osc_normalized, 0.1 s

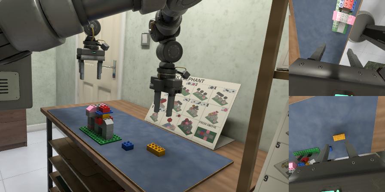R 528 -261 941, 0 0 -100, 7 -100 0, 50. L 400 81 1021, 0 0 -100, -100 -7 0, 70. Base. Camera 44 -755 1127, 61 77 -19, 79 -61 8

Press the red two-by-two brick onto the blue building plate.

done
